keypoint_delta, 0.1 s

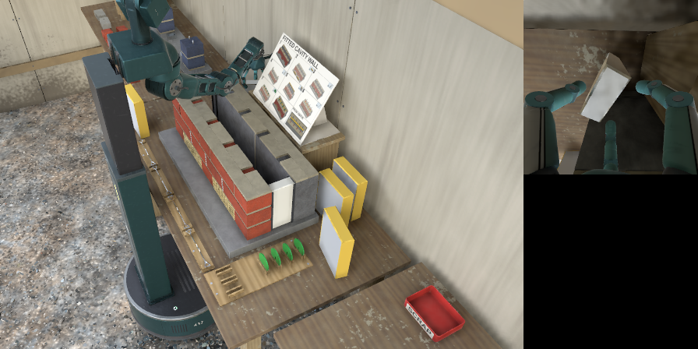R -26 1269 1997, -1 100 0, -2 0 -100, 85, tips 0 -51 153, 44 26 153, -44 25 153. Base. Camera 2245, 0 68 73, 100 0 0

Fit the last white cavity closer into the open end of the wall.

R500510500500500505500501496t500500500i500499500m500500500 B500500500
